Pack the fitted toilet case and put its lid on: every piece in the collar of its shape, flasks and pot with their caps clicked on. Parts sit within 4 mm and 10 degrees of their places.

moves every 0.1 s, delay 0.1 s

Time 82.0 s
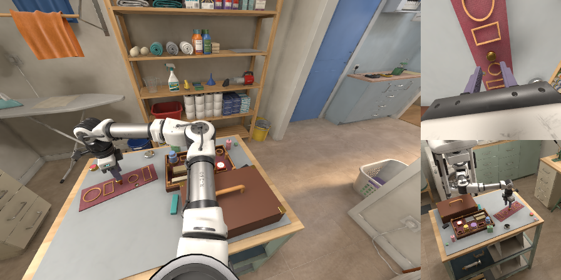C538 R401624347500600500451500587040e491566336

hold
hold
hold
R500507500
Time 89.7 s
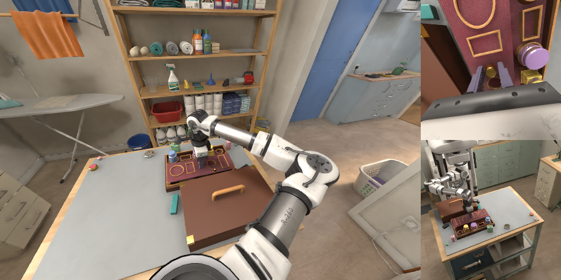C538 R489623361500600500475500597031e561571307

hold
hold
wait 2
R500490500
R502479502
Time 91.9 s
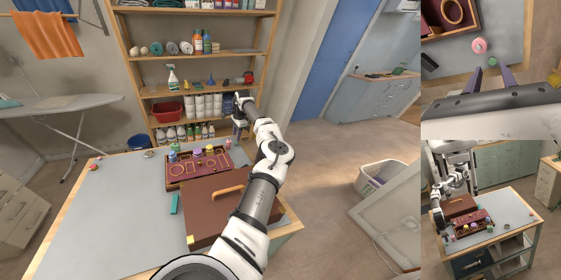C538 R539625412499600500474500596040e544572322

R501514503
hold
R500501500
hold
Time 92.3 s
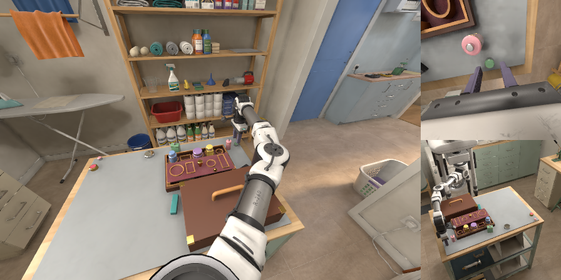C538 R540630413500600500474500596040e543576323

R500502500
R500508499
R500516497
R500520497
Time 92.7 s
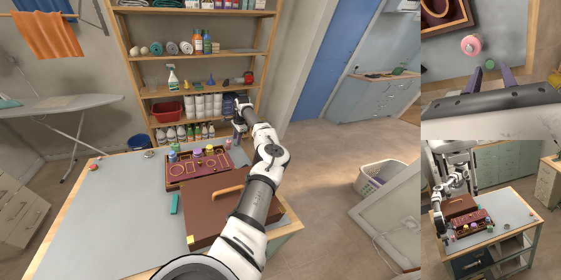C538 R540632413500600500474500596040e543577323

R500518499
R500511500
hold
hold
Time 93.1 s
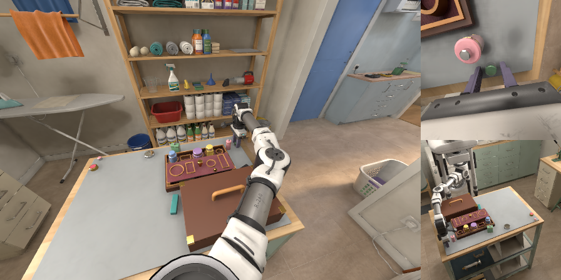C538 R540638413500600500474500596040e545580322

R500500500500500500472
hold
hold
hold
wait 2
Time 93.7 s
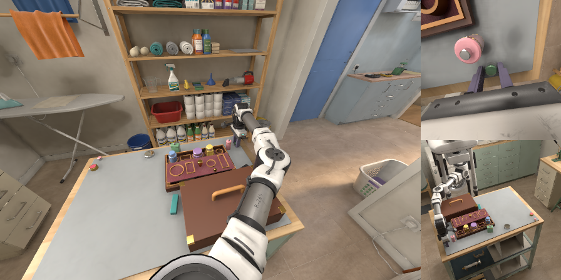C538 R540638413500600500474500596024e545580322

hold
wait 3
R500489500
R499477500
R496463499
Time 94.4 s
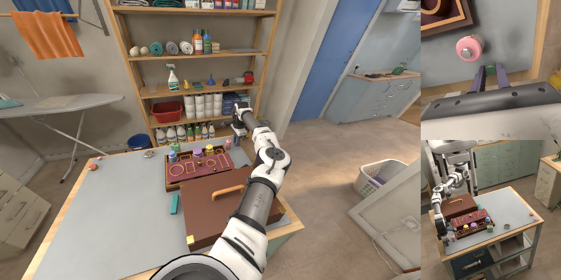C538 R540636412500600500474500596023e545579322

R491455498
R483452497
R473455495
R462465493
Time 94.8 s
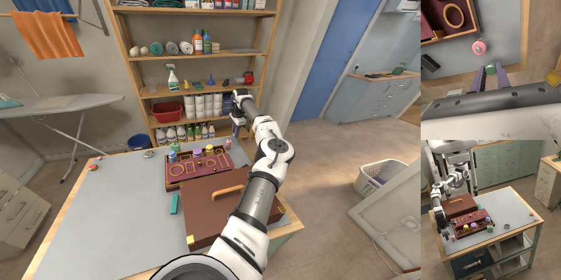C538 R535618412500600501474499596023e544571322

R453476491
R448488490
R446495490499500501500
R445499490
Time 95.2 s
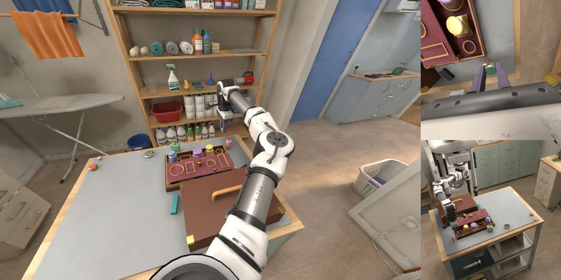C538 R516609409501600501474499596023e542565322

R445500490
R445500490
R445500490
R445501490e479503511
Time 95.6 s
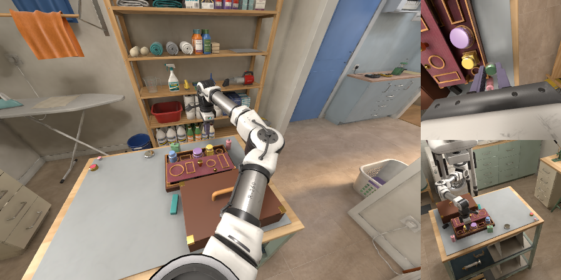C538 R494609405500600500474500597023e536565325

R445502490
R445504490
R446505490
R449508490
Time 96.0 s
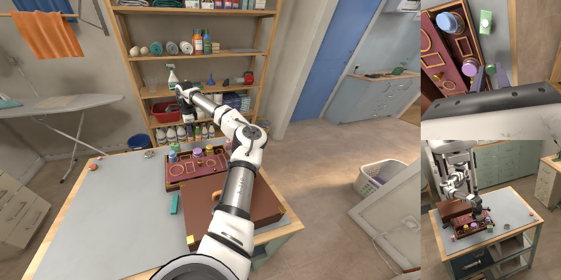C538 R471610401500600500474500597023e527565330

R454510491
R466513494
R479513497
R492509499
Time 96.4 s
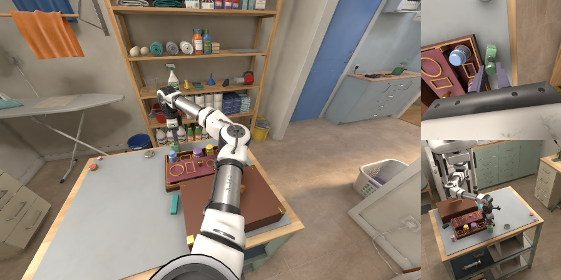C538 R454615398500600500474500597023e517567333

hold
R500500500
hold
hold
R500502500
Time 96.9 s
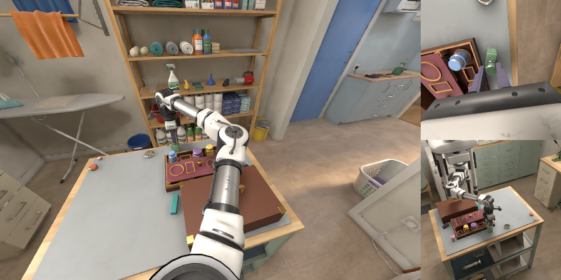C538 R453616398500600500474500596023e516568334

R500505500
R501507500
R501507500
R500506499
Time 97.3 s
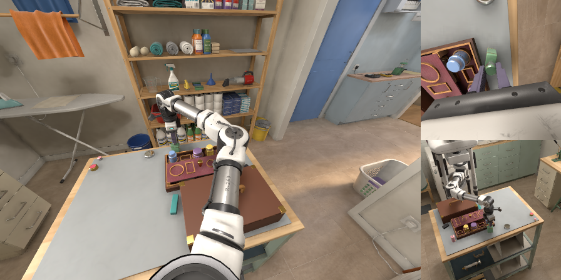C538 R453618398500600500474500597023e516569334

R500506499
R500506500
R500506500
R500506500
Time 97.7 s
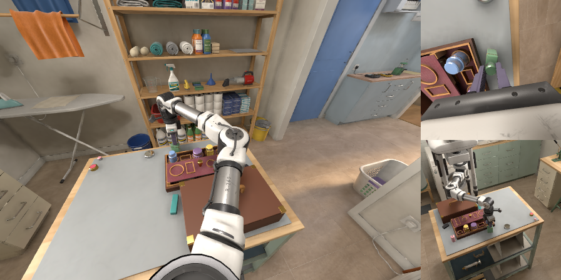C538 R453620398500600500474500596023e517570334

R500507500
R500506500
R500506500
R500508500
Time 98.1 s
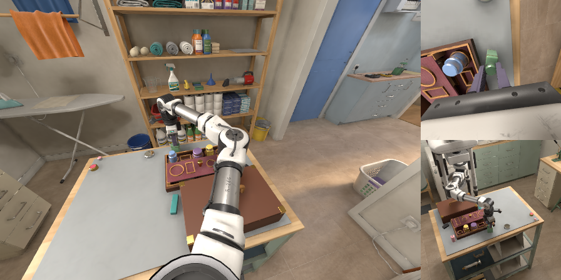C538 R453622398500600501474499596023e517571334

hold
R500501501
hold
R500501500
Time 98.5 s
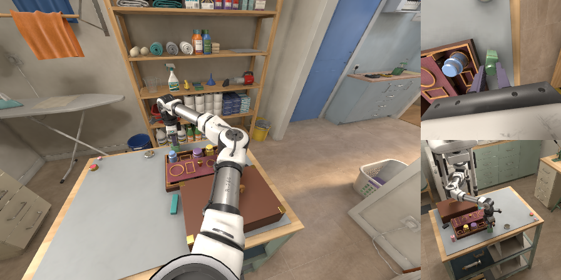C538 R453622398500600500474500596023e517571334

hold
hold
hold
R500491500
R501479500499498500500
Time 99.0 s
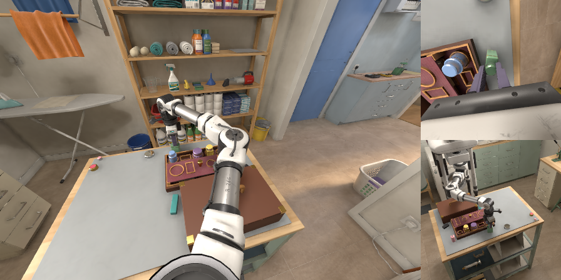C538 R453622398500600501474499596023e517571334

R502463498500495500500
R504454495500491500500
R511451489500489500500
R520458481500489500500
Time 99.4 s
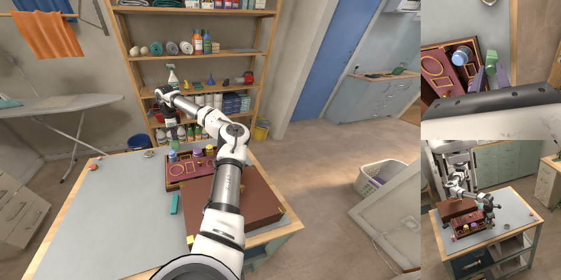C538 R454610397500600500467500595023e517565333

R529477472500489500500
R533498467499488500500
R528521471499489499500
R519534480499490500500
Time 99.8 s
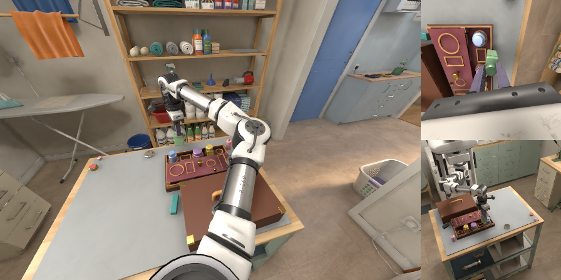C538 R464599387500600501453499588023e529560328

R509535489499492500500
R504526496499494500500
R501513499
hold
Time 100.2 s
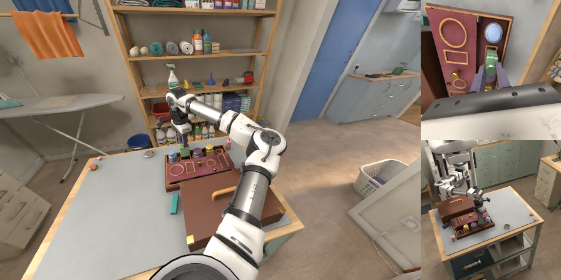C538 R469612381500600499443501582023e538566325

R500500500
hold
hold
R499502500500499500500
R499504500
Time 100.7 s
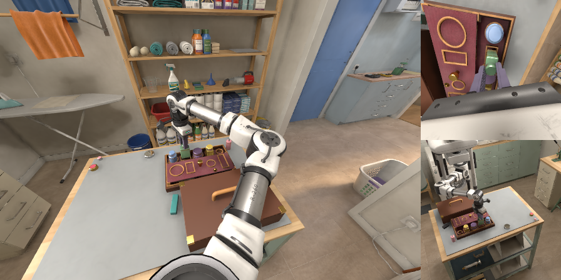C538 R469613382500600499442501581023e538567325

R499506500500499500500
R499506500500499500500
R499506499
R500506499
